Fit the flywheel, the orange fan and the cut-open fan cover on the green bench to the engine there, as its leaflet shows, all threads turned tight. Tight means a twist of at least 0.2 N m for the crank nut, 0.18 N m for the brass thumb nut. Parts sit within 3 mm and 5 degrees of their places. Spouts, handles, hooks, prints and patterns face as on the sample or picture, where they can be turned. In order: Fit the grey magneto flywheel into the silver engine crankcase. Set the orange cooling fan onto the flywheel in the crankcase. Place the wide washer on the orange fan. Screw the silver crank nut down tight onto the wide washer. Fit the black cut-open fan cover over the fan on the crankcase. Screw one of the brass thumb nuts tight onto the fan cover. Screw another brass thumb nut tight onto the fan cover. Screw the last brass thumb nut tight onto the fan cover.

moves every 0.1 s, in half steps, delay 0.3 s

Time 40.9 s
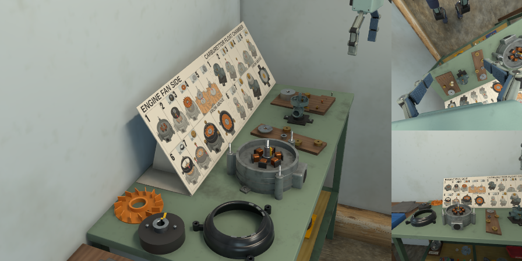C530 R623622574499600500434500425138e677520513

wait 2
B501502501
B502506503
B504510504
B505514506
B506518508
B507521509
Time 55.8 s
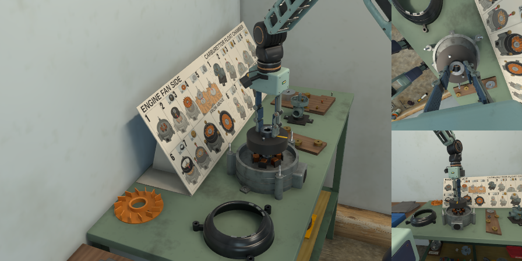C530 R542660524499600501425499566041e575535462

R500524500
R501516499
R501506499
hold
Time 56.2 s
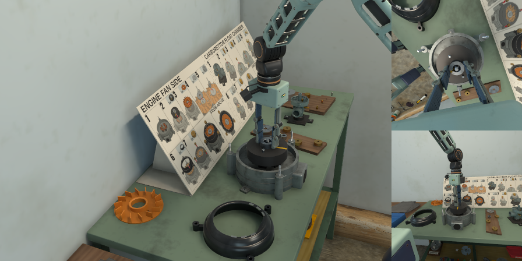C530 R542670524499600501425499566041e571539465

hold
R501500499500500500518
hold
hold
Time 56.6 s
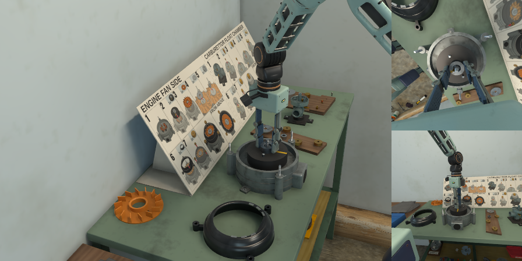C530 R542673524499600501425499566041e569541467

hold
hold
hold
hold
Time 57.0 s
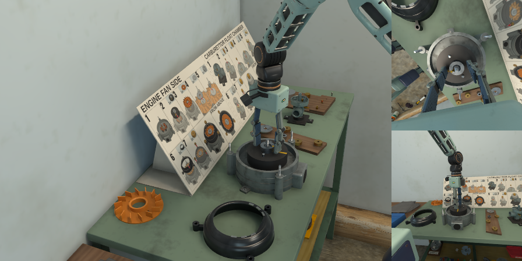C530 R542672524499600501425498566059e569541467

hold
R499502501
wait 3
R500482500
R497464497500498500500
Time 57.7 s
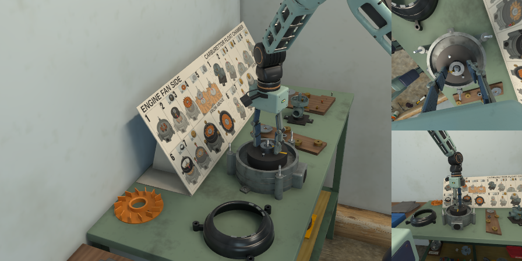C530 R542673524499600501425499566059e569541467

R474456481501492499500
R447458465501486499500
R435474455503476497500
R432488454503468497500
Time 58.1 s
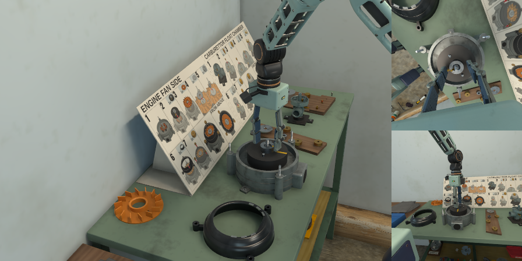C530 R542669524499600501425499566059e570539466

R433496456503464497500
R435498457504464499500
R435500455503464500500
R436500456503462500500
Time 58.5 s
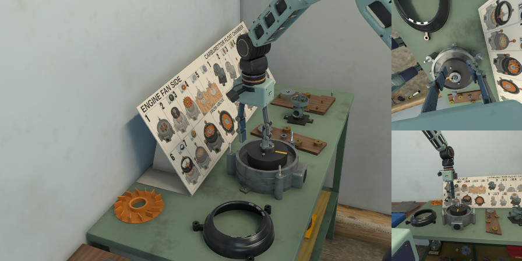C530 R528663514501600503413499549059e568539457

R436502459504462499500
R433504459504464499500
R432506463503464500500
R429508469503464500500
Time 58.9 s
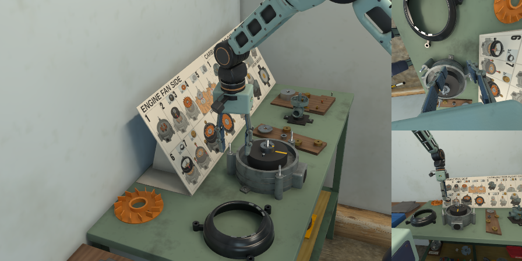C530 R513663504500600506403499523059e565541452

R428510474504464502500
R428514477504464502500
R426516480504464502500
R425518485503464503500
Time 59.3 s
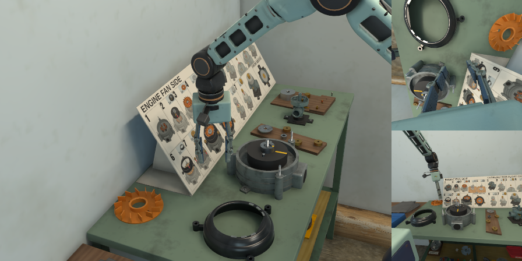C530 R500664497499600509400500499059e561545450

R425522491503464503500
R425524497503464503500
R425526500503464503500
R424526501504462504500
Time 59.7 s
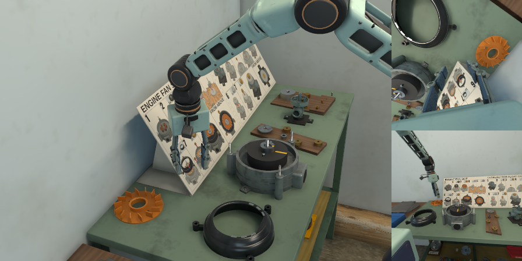C530 R484667492496599511404500472059e554553450

R426526501504462504500
R426526501504464504500
R422530502503466503500
R419534502501470504500
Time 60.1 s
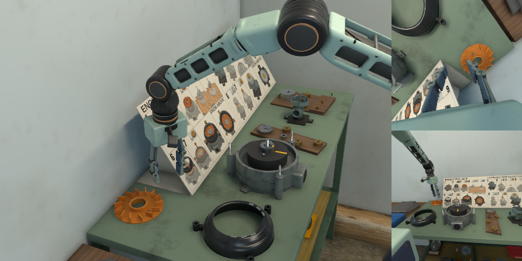C530 R468673492492599512415500447059e547566454

R439538503501482504500
R463534502
R483520500500498503500
hold
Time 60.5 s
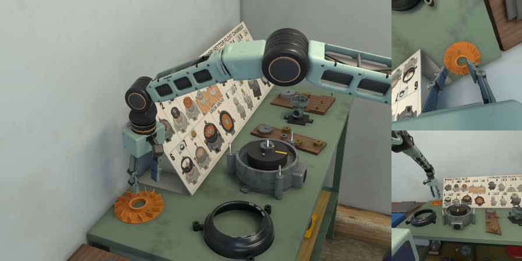C530 R450680492487599511433500426059e540590461

hold
hold
hold
hold
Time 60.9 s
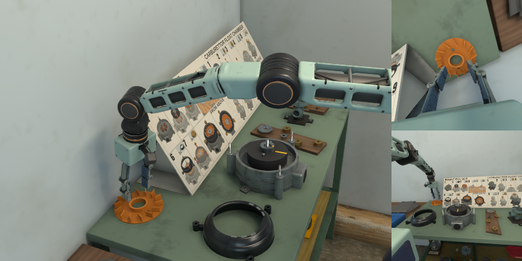C530 R447684492486598511434500425059e539595462

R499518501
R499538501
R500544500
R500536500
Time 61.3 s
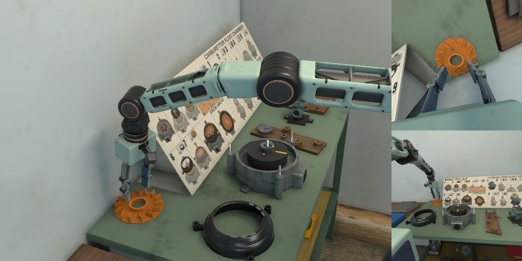C530 R447685492486598511434499425059e539596462

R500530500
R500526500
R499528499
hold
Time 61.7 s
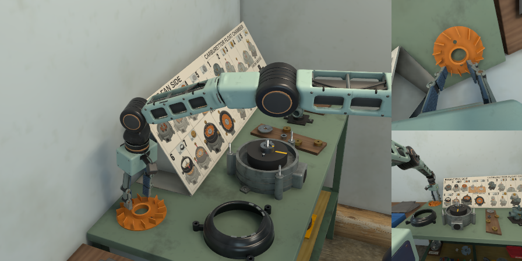C530 R446692492486598512434499425059e539601462

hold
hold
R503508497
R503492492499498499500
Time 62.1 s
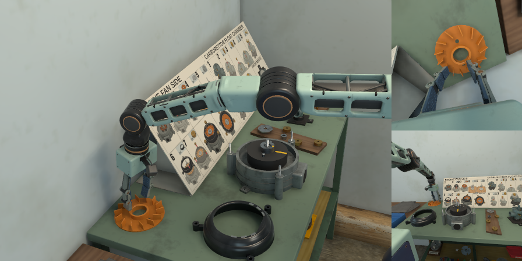C530 R446693492486598513434500425059e539604462

R508474473
R511464456497498500500
R508482465
R503502486
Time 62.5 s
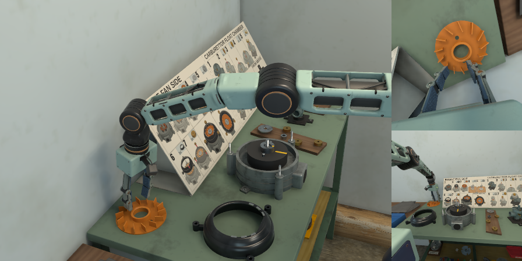C530 R447691490486598512435500424059e538598460

hold
R500498500
hold
hold
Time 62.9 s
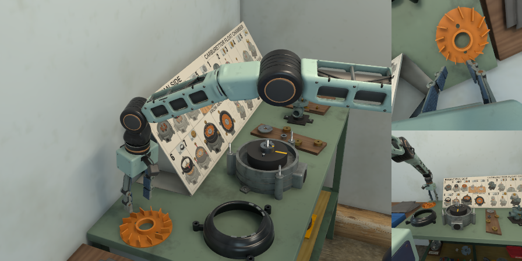C530 R448689485486598511435499424059e539592458

R505496485497498497500
R512490466493496493500
R518486447489492486500
R521484438488490481500
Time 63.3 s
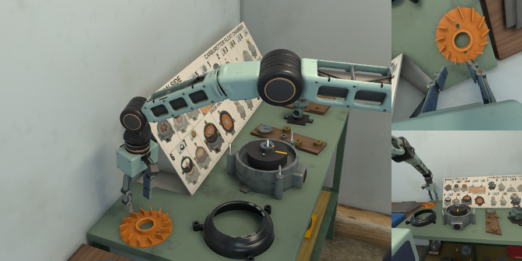C530 R448688485486599510435499424059e539592458

R520488445489492486500
R515490458493496490500
R509494478
hold
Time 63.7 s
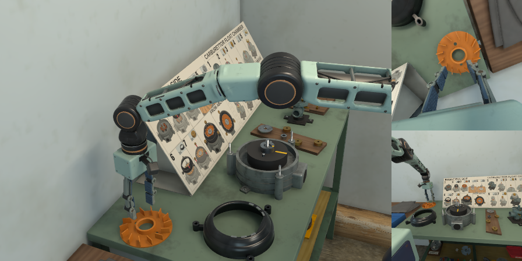C530 R452685474496600502440500420059e538593456

R501500501
hold
hold
R500520500
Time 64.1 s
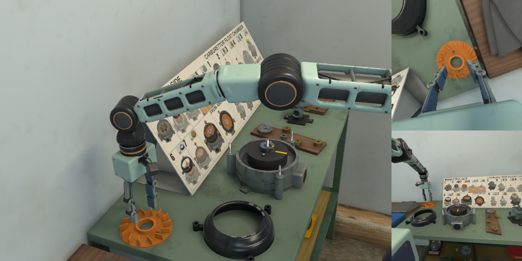C530 R454684469499600500441500419059e538593455

R500538500
R500544500
R500534500
R500530500
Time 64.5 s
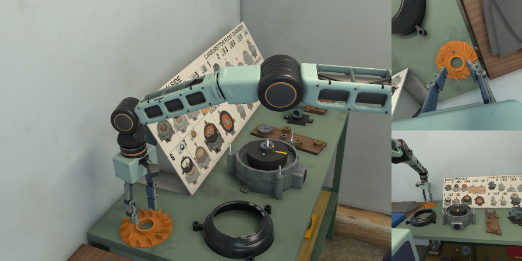C530 R454687469499600500441500419059e538594455

R500526500
R500516500
R500504500
hold
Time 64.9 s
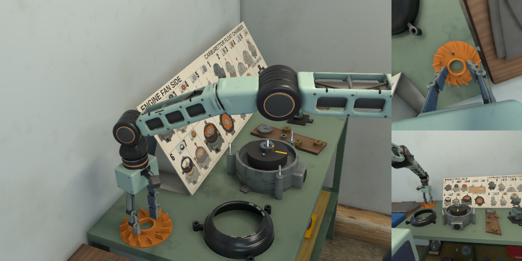C530 R454694469499600500441500419059e538600455

hold
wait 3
R497500500
hold
hold
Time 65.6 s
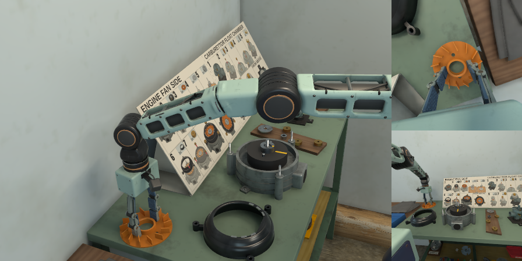C530 R454696469499600500441500419059e537601455

R501500501
hold
R500500500500500500489
hold
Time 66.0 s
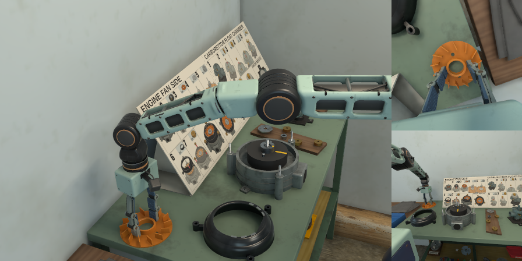C530 R454696469499600500441500419059e537602455

hold
hold
hold
R500500500500500500492
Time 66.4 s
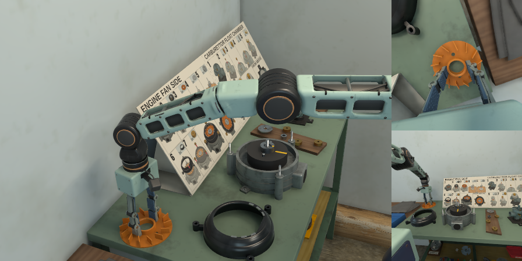C530 R454696470499600500441500419053e537602455

hold
hold
R504484502
R513466505500500500504
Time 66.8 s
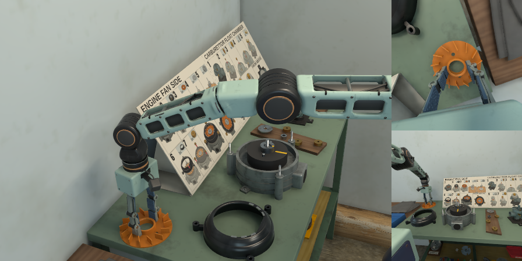C530 R454696470499600500441500419053e537602455

R535452516499506501500
R560450528499514499500
R575450536499524499500
R583450537500532497500
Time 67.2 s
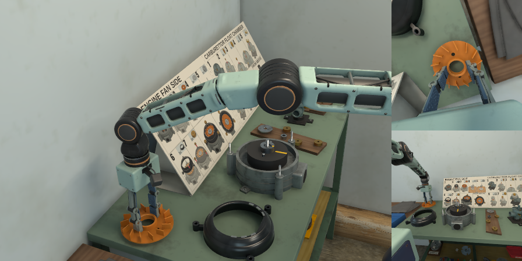C530 R456691470499600500440500420053e538596455

R584452536500536497500
R583456537500536497500
R584456539500536497500
R585454540500536497500
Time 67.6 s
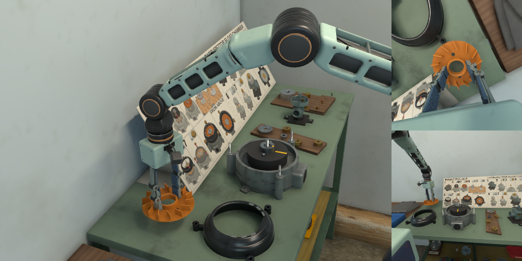C530 R472680478498600500426499433053e545571456

R584454539500536497500
R583456537500536497500
R583454537500536497500
R582454540500536497500
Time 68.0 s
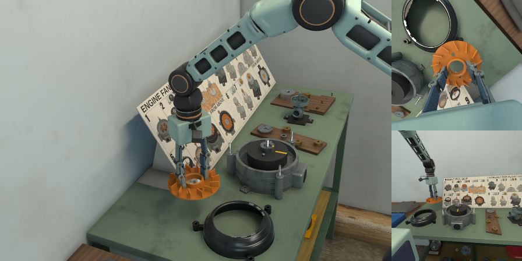C530 R490670487498600500410499456053e555553456

R581456542500536497500
R582458543499538499500
R582462546499538499500
R581466553501536499500
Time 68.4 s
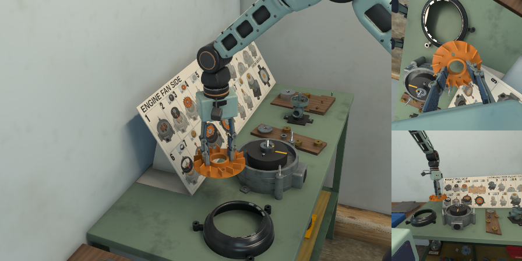C530 R508661496499600500402499482053e566541456

R576476560501534499500
R575484567500536497500
R570498571500536497500
R565514571500536500500e497508525
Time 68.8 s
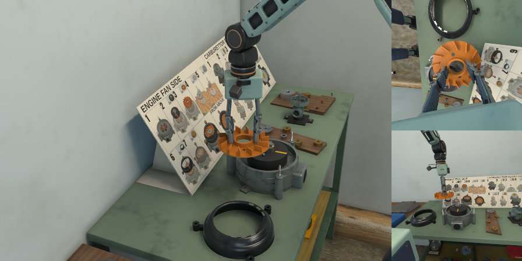C530 R527652508499600500401499513053e579531458

R547542555500530500500e480520528
R527564535501522499500
R512564516501512499500
R503546503
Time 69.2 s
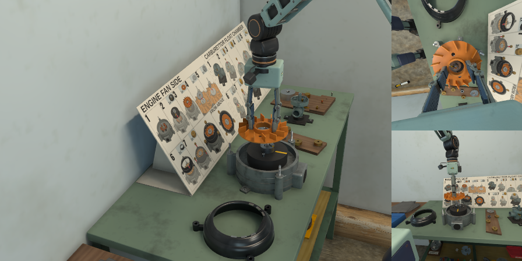C530 R540654522499600500407499536053e580532462

R501524499
hold
R499500499500500500500
hold
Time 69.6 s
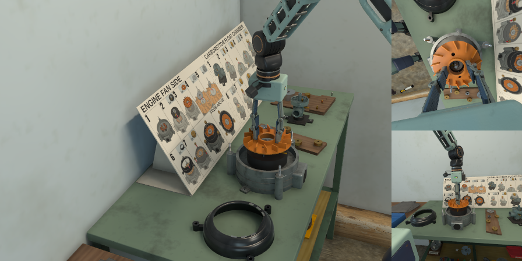C530 R542666525500600500410500543053e574537468

R500500500
R500502500
R501504499
R500506500
R500508500
R500510500
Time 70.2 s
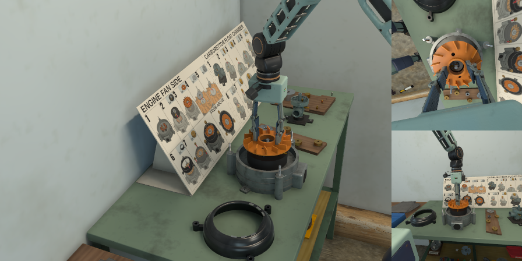C530 R542667525500600500410500543053e574538468

R500510500
R500508500
R500508500
R500510500
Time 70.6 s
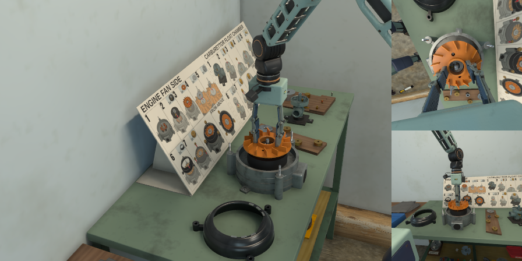C530 R542668525500600500410500543053e573538469

R500510500
R500508500
R500508500
R500508500
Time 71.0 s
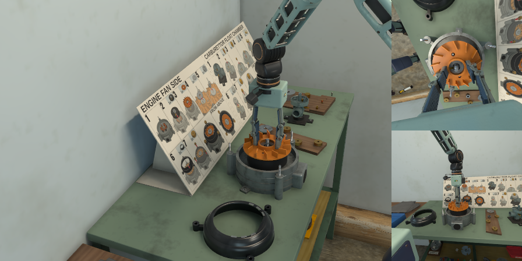C530 R542671525500600500410500543053e572540470

R500508500
R500506500
R500500500
hold
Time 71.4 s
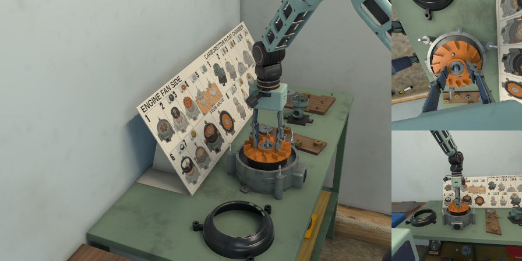C530 R542672525500600500410499543053e571540470

hold
hold
hold
hold
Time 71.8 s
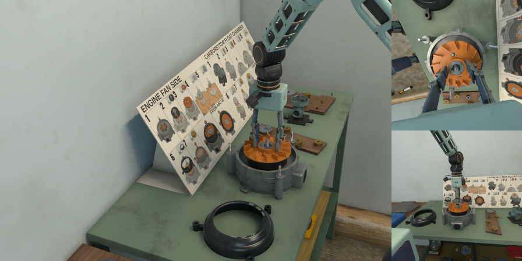C530 R542672525500600500410500543053e572540470

R500500500500500500510
R500500500500500500506
hold
hold
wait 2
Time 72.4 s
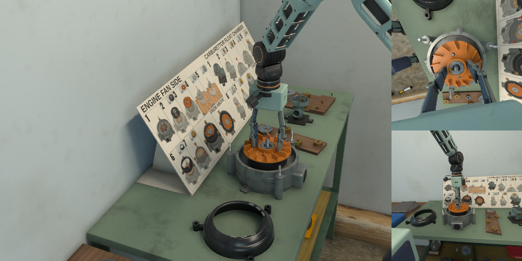C530 R542672525500600500410500543063e572540470

hold
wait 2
R500482500
R500464506
R503456533500494500500
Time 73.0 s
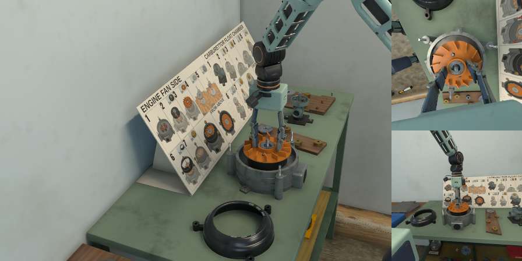C530 R542672525500600500410500543059e571540470

R510462562500486500500
R512474588500478500500
R513488601500470500500
R514500608500466500500
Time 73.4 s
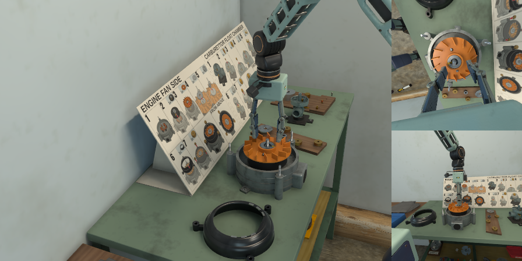C530 R543665529500600501408499540059e574538470

R514506608500466500500
R514512608500466500500
R513522604501466501500
R513536598501466501500
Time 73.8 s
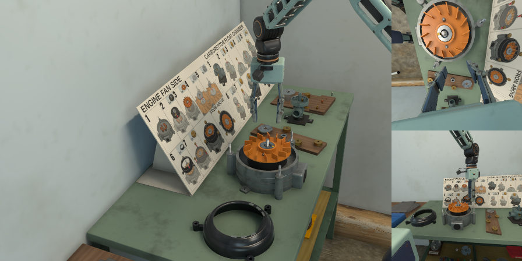C530 R546663551500600500402500519059e575543482

R513548592501466501500
R511562584501468501500
R510568571501472501500
R506560547501482501500
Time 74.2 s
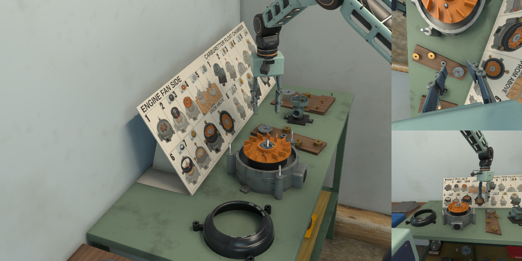C530 R549670576500600500401500489059e577560503

R501546524504492502500
R500524508
R499508501
R500500500
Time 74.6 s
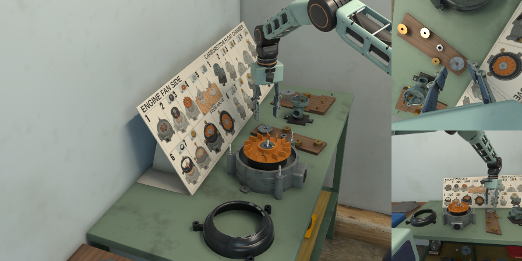C530 R550682587500600499403500475059e579573513

R500500500500500500500
hold
hold
R499520501500500500504
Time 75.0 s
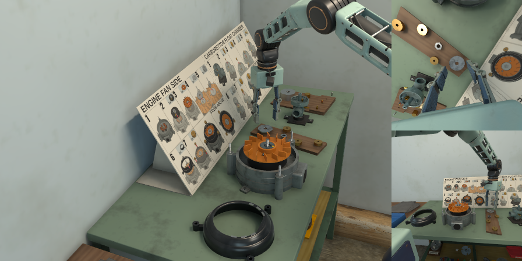C530 R550684587500600501403500475059e579574513

R499540501
R499546501
R500536500
R500520500
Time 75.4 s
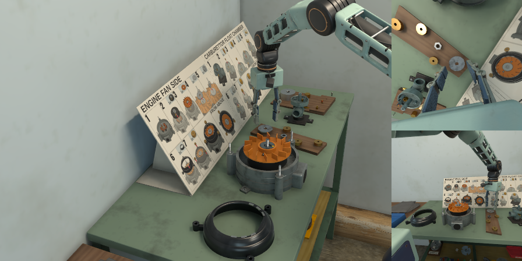C530 R550686587500600501403500475062e579576514

hold
hold
hold
R499500499500500500474
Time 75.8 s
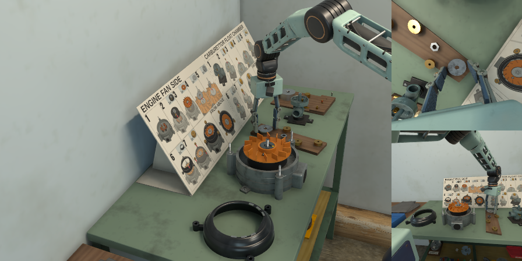C530 R550693587500600501403500475063e578581516

hold
R500500500
hold
hold
hold
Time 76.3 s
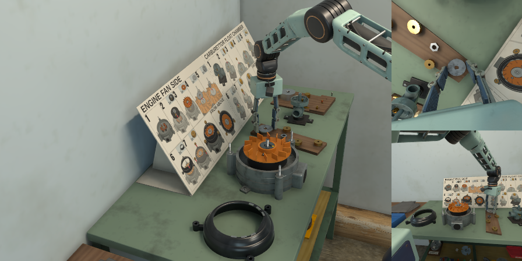C530 R550693587500600501403500475051e578580515

hold
hold
R500484500
R500466497
R498446480
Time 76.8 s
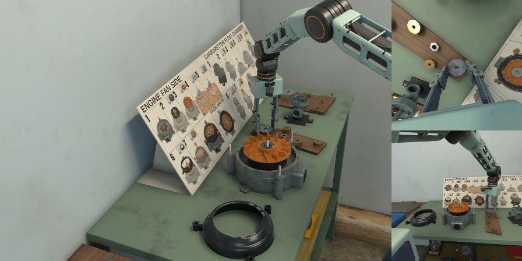C530 R550693587500600501403500475050e578580515

R495438460
R492436439
R491440423
R489444416
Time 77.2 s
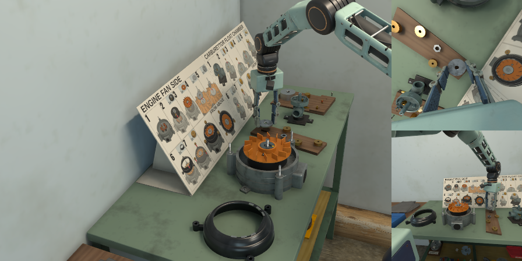C530 R549685585499600501403499475050e578575513

R489448413
R489452413e497438433
R488452412
R488456409
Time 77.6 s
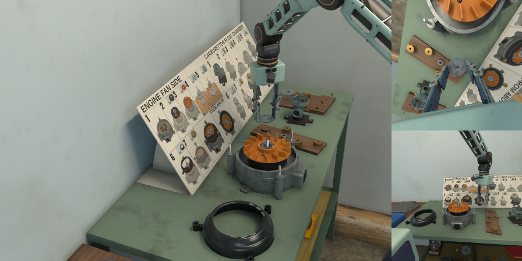C530 R547671566499600502403500475050e578553497

R488462409
R487468405
R488478404
R489494411
